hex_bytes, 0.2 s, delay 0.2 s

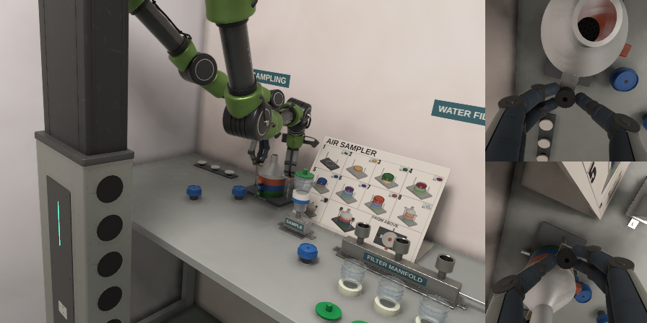R 216 455 1382, -1 100 -6, -24 -6 -97, 20, tips 0 -20 145, 12 17 147, -12 17 147. L 101 456 1492, 3 100 4, -56 5 -83, 20, tips 0 20 145, 12 -17 147, -12 -17 146. Base. Camera 582, 3 30 95, 100 -9 0

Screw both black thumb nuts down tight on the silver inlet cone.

7F48067ED7F684E323C988007F380180081080180080F8018088007E97F07C34DECA78008008008007E68008007E8802800800800
